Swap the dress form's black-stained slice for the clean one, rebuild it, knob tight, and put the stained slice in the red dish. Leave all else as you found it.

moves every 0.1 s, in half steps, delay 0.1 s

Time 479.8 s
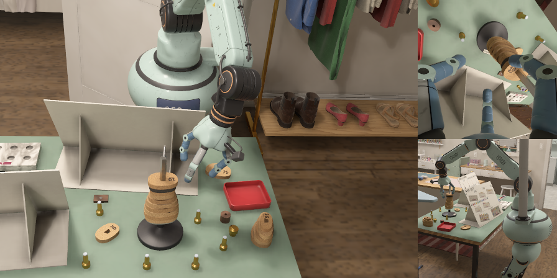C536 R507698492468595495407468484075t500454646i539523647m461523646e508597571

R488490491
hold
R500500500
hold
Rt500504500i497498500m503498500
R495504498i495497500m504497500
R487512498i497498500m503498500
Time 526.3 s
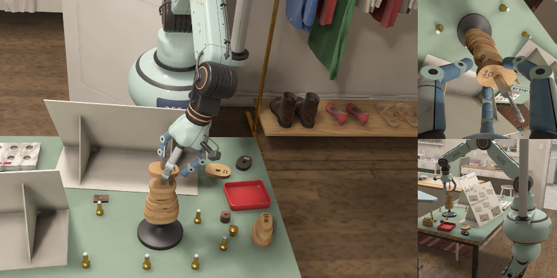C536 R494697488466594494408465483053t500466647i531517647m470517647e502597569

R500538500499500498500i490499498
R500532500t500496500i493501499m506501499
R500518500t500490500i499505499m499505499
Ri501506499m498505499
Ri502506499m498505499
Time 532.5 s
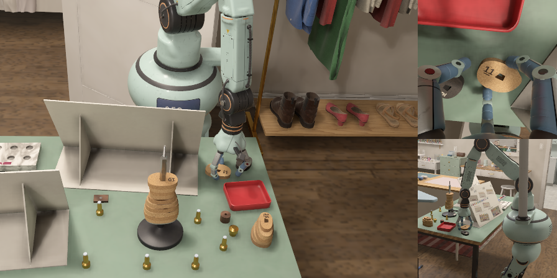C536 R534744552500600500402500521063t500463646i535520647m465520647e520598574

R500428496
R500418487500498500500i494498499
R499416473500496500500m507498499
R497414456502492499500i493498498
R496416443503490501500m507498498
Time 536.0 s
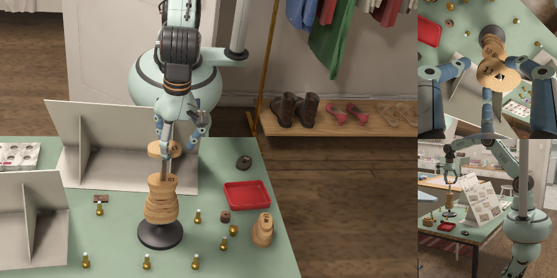C536 R494680489500600500402500481061t500463646i534519647m466519647e493592573

R500536500499500503500i485497497
R500538500499500514500m515498497
R503540501496500527500
R505538502493500533500m515498496
R505538502493500533500i485498496
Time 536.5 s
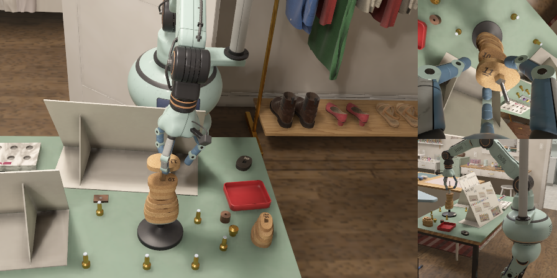C536 R494690489487599498403487481060t500463646i534518647m466519647e495594571

R503540501494500523500m515498496
R502540499498500513500
R500534500i484499496
R500526500t500493500i489502497m510502497
R500516500t500489500i494505498m506505498
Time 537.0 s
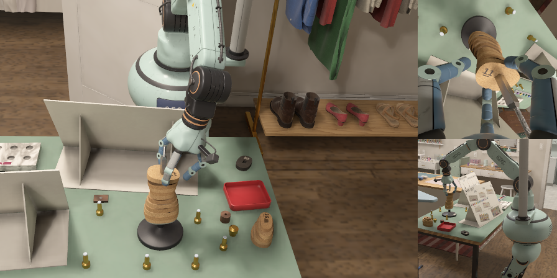C536 R495700489472596495406472482060t500462646i534518646m466518646e501598569

Rt500491500i496506498m504506498
Ri497505499m503505499
Ri498503499m502504499
Ri499503500m501503500
Ri500502500m500502500
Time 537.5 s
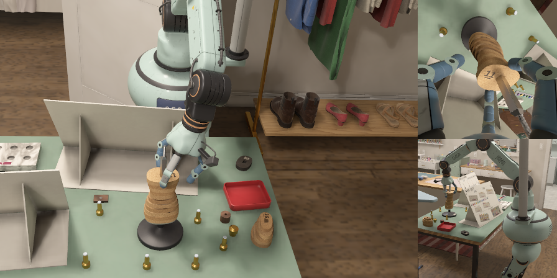C536 R495701489472596495406472482073t500453646i535525645m465525645e501598568

Ri501502501m500502501
Ri501501501m499501501
Ri502501501m498501501
Ri504498500m496498500
Ri505497500m496497500
Rm496497500
hold
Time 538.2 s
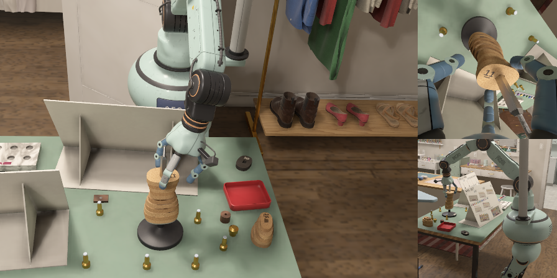C536 R495701489472596495406472482078t500452646i539525646m461525646e501598568

hold
R510494501
R522486504
R544478506
R561476508499500498500
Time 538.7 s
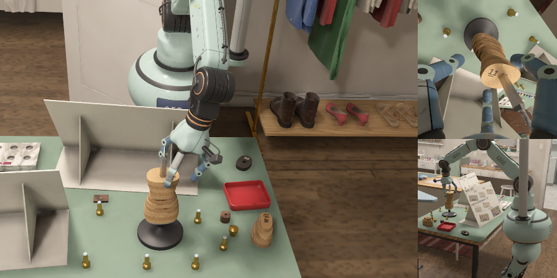C536 R498699490472596495406472482079t500452646i541524646m459523646e502598569

R572486507500504496500
R579500503501506493500t500498500i502501500m498501500
R587520501503510489500
R592534498502512487500
R595544494501514486500
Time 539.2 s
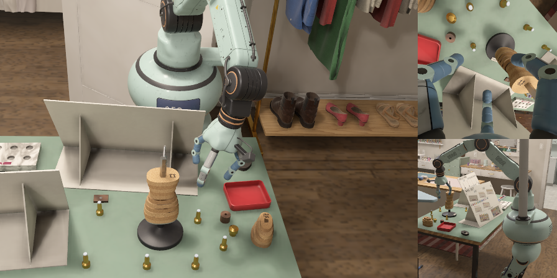C536 R519700491478597497403478487082t500451646i543525646m457524646e509599569

R595546494501514486500
R594544497501512486500
R594544497501512486500
R584548496499514485500
R571554496499514485500
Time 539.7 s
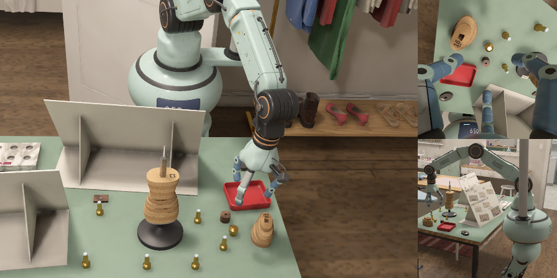C536 R545712490490599500401490499083t500451646i543525646m457524646e519611564

R548560497500512487500
R529566498499508489500
R511552499498506492500
R503536501499504494500
R500518500498502496500
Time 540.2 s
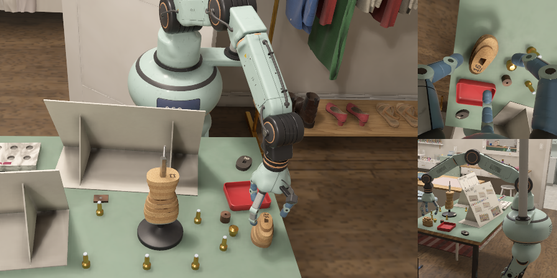C536 R555727490499600500400499508083t500451646i543525646m457524646e524621560

hold
hold
hold
R500510500
R502522499
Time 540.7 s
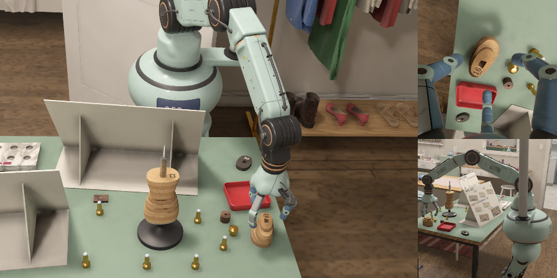C536 R555728490500600500400500509083t500451646i543525646m457524646e524622559

R501542497
R501558497
R500562500
R500556500i499500500m501500500
R500540500t500504500i495497500m505497500
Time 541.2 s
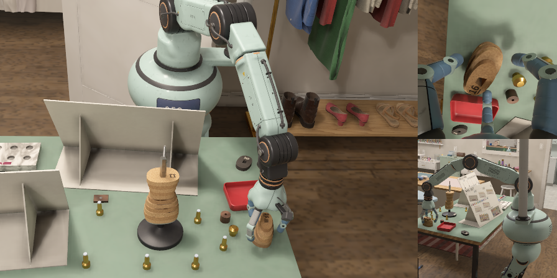C536 R555741490500600500400500509083t500451646i543525646m457524646e525629557

R500526500t500503500i497498500m503499500
R500512500t500504500i496497500m505498500
Rt500501500i500500501m500501500
R500500500i501500500m499500500
Rt500505500i496498500m504497500
Rm504497500
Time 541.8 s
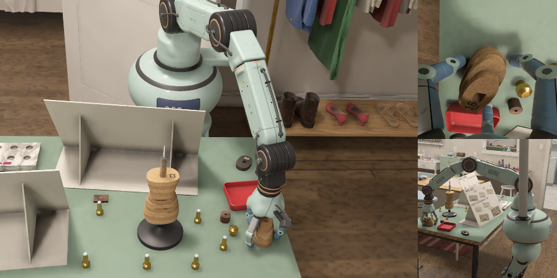C536 R555746490500600500400500509075t500454646i540523647m461523646e525633556

Rt500505500
Rt500505500i496498500m504498500
Rt500505500i496497500m504498500
Rt500499500i496497500m500500501
Rt500502499i497498499m503498499
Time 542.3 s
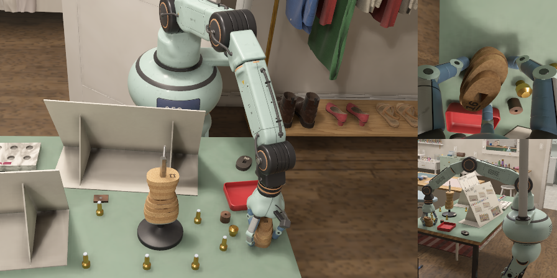C536 R555746490500600500400500509064t500461647i535520647m465520647e525633556

Rt500506499i493496498m508495498
Rt500511498i490494497m512493497
Ri490494497m511493497
hold
hold
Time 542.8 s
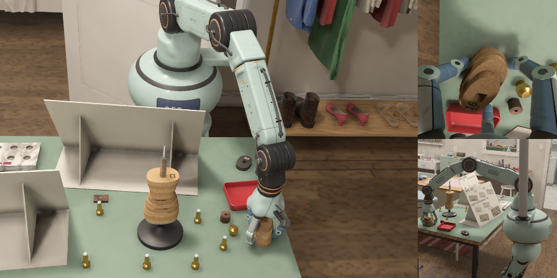C536 R555746490500600500400500509061t500461646i533519646m467520646e525633556

R500490500
R500478500
R500458500
R498440501m509492498
R494428501
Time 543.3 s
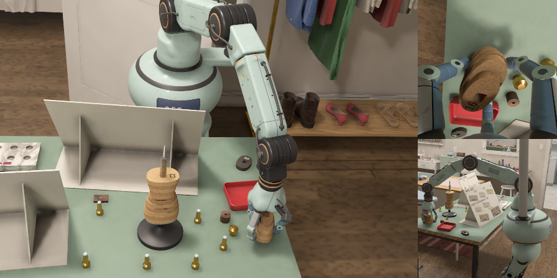C536 R555740490500600499400500509061t500461646i533519646m467520646e525630557

R489424501
R482430501502504499500
R478438501502512499500
R470442500501522502500
R464442501501532502500
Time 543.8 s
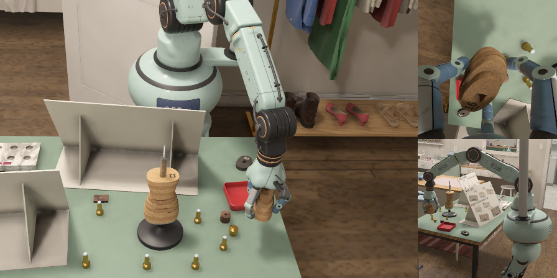C536 R551721490500600500401501515061t500461647i532519646m466519647e521617561

R455434501500536500500
R448426501500538500500i492493498m510492497
R444422501502538499500
R444424501502536499500
R444424501501536502500
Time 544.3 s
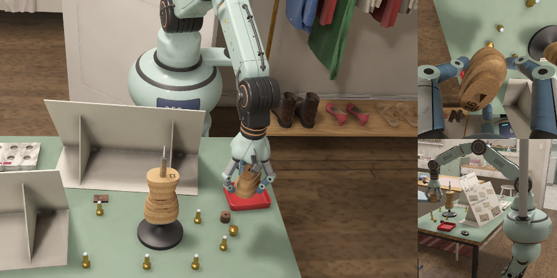C536 R538702490501600500412501547061t500461647i533519646m466519646e513605566

R445422500501538502500
R445422500501538502500
R445428500500536500500
R450436500500536500500
R453448501502536499500
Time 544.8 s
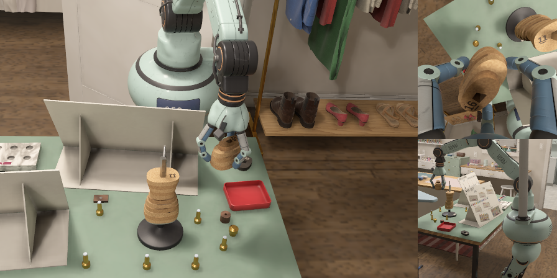C536 R523682490500600499433501574061t500461647i533519646m466519646e505595572

R455460501503532501500
R453468501501530502500
R445472500500526500500i492493498m509491497
R436476500500524500500
R432484500500524500500
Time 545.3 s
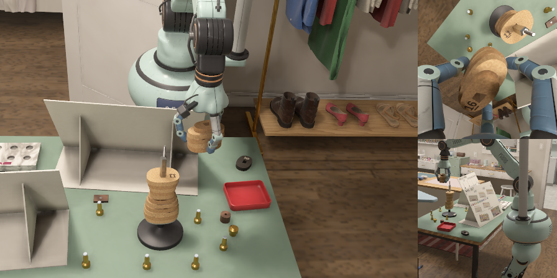C536 R511673490500600500455500589061t500461647i533519646m466519646e499591575

R432492500501526502500
R432498500501526502500
R438502499500524500500
R453502501500518500500
R470502500501510502500
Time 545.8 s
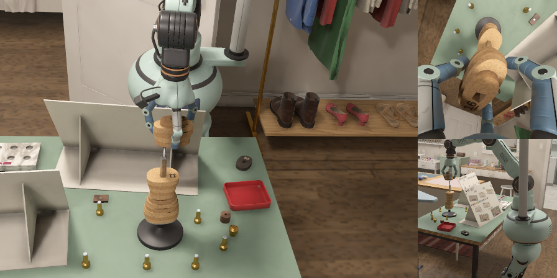C536 R491671489500600500479500598061t500461647i533519646m466519646e492590575

R487502500499504503500
R497500499498502501500
hold
R500500500
R500502500t500513496i490491497m511490496
R500510500500496500500t500518495i484487495m518486494
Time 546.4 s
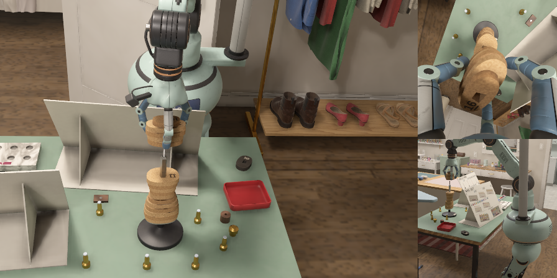C536 R489671489499600500482500598061t500461647i533519646m466519646e490590575

R499522498500494500500i483487494m518485493
R499530498t500519495
R499534498t500518495
R500536500
R500538500
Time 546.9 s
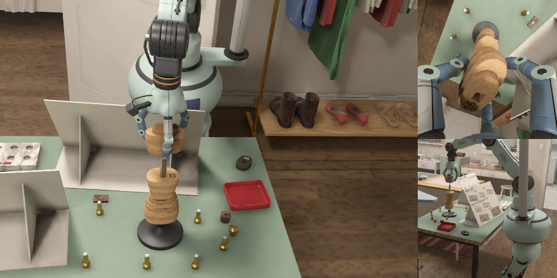C536 R488677489499600500479500598060t500461646i532518646m467518646e490592574

R500534500
R500530500
R500528500
R500530500
R500530500
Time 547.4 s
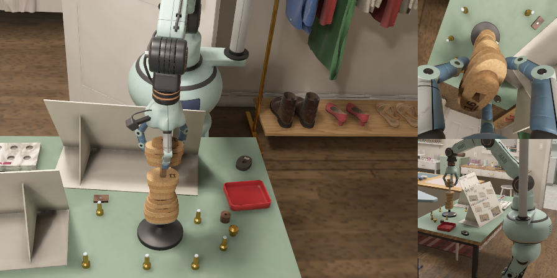C536 R488686489499600500479500598060t500461646i532518646m467518646e490594572

R500530500
R500528500
R500528500
R500526500
R502522499t500514496i488490496m513489495
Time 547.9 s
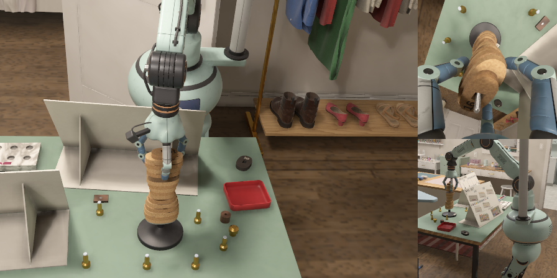C536 R488694489499600500479500598060t500461646i532518646m467518646e490596570

R500512500t500505499i496496499m505496499
R500504500t500499500i501500500m499500500
Rt500497500i503502500m497501500
Rt500495500i504502500m496502500
Rt500491500i510506500m492505500
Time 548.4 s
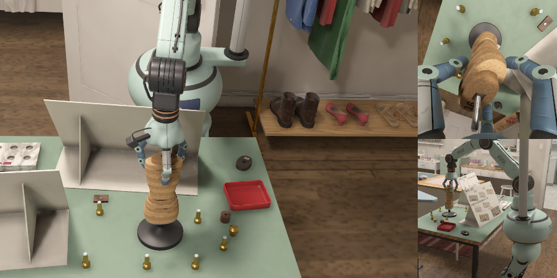C536 R489697489499600500479500598064t500458647i534519646m465519646e490597569

Rt500494500i508505500
Ri505503500m496503500
hold
hold
R500488500
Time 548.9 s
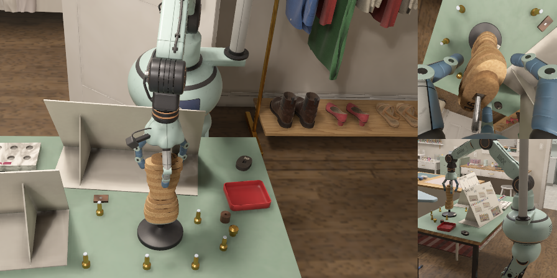C536 R489697489499600500479500598081t500451646i542524646m458524646e490597569

R500474500
R500452500
R500436500
R500426500
R501424502
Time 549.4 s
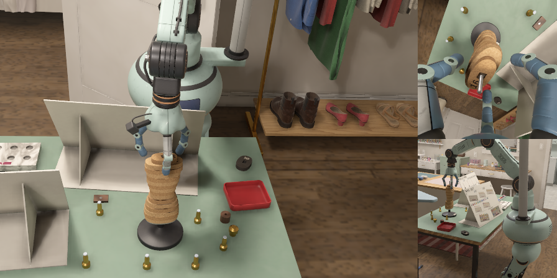C536 R489686489499600499479501598081t500451646i542524646m458524646e490594571

R501424502
R506430503502496499500
R532462512502482499500
R561500524500468500500t500506500i495497500m505497500
R581526532500458500500t500512500i489494500m511494500
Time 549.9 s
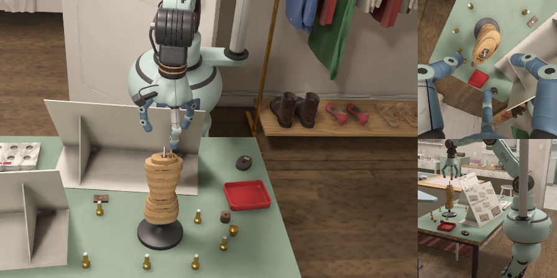C536 R493670491500600500471500596081t500451646i542524646m458524646e491589576

R586536533500454500500t500512500
R582550531500454500500t500511500i490495500m510495500
R578560526500454500500t500504499i494497499m506497499
R566570521500450500500t500504500i497498500m503498500
R557580517500448500500t500505499i495497499m506497499
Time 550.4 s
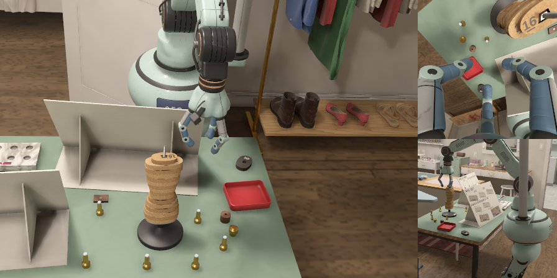C536 R515683499499600500433500575051t500466646i529517646m471517646e500587580

R547590511502450499500t500511497i488493496m513493496
R540594506499452498500t500502500i497498500m503498500
R535596506499454498500t500497501i503502501m496502501
R532594505500454500500
R531592503500452500500t500497501
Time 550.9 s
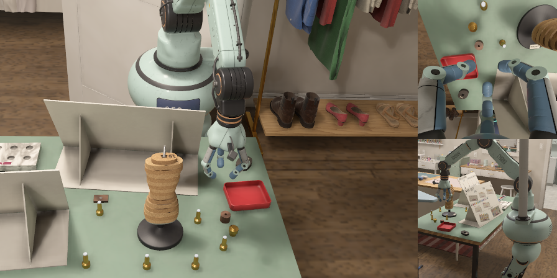C536 R527708502500600500407500537042t500470646i525514646m475514646e507594573

R527590504500452500500i502501501m498501501
R518584504499458498500
R510576501499468498500
R504556500498478501500
R502534499498486501500
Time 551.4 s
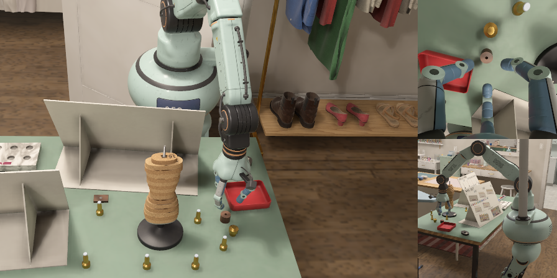C536 R532731503500600501400500500048t500468647i528516647m472516647e512607564

R500516500
hold
hold
hold
R500510500t500502499i497499499m503498499
R500524500t500508498i490494497m511494497
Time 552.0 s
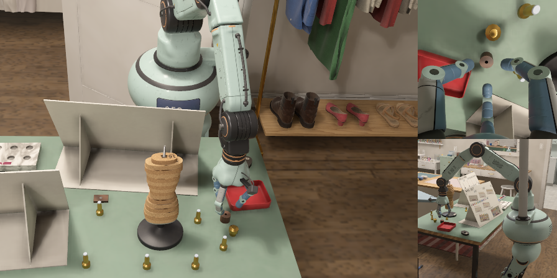C536 R532734503500600500400500495048t500468647i528516647m472516647e513609563

R500538500t500502499i497498499m503498499
R502544499t500508498i490494497m510494497
R502538499t500500502i501501502m498501502
R500528500t500504499i494497498m506497498
R500516500t500498502i504502502m496503502
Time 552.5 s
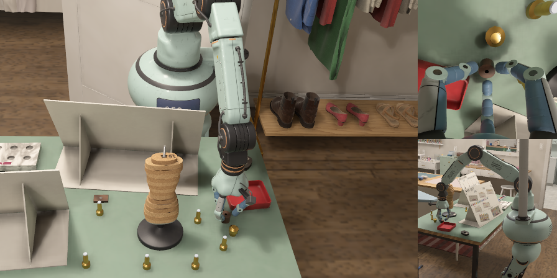C536 R532743503500600500400500495030t500475645i519511645m481511645e514615559

Rt500498501
hold
Rt500505500i497498501m503498501
Rt500505500i496498500
Rt500505500i496498500
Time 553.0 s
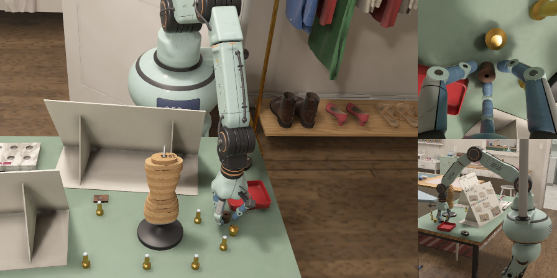C536 R532745503500600500400500495035t500474647i522513647m478513647e514617559

Rt500505500i495497500m505497500
Rt500505500m505497500
Rt500505500i495497500m505497500
Rt500504498i494497497m506496497
Rt500511494i485491491m515491491
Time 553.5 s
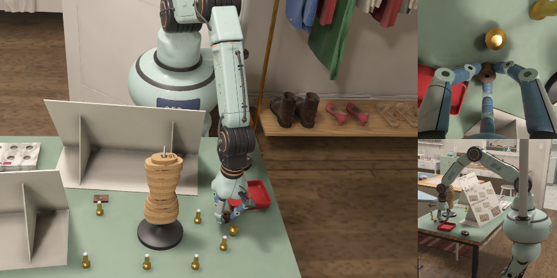C536 R532745503500600500400500495024t500481647i517510648m483510648e514616559

Rt500518490i477487485m523486484
Rt500520490i477487485m524486484
Rt500519490
Rm522486485
hold
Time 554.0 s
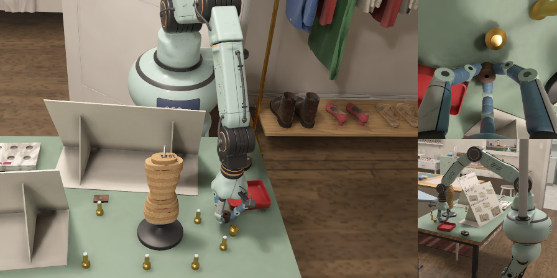C536 R532745503500600500400500495020t500481646i516509646m485510646e514617559

hold
R500488500
R500470500
R498446501
R497428499500498500500
R492416498500494500500
